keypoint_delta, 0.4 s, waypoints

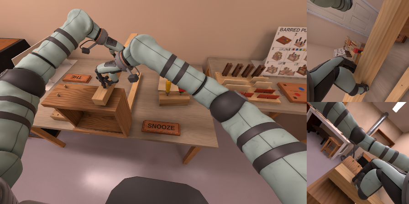R -185 307 326, -34 94 -5, -94 -33 11, 0, tips 17 37 68, 15 40 104, 5 37 63. L -160 327 546, 7 92 39, -99 0 16, 34, tips 13 -15 104, 19 -61 105, 5 -61 106. Base. Head 8 44. Camera 1370, -1 78 63, 100 2 0

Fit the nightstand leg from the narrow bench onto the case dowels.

R497491501503501501503501501t500500500i501498500m500500500 L504496502508499496479501502t502467488i499523492m500512496 B500500500
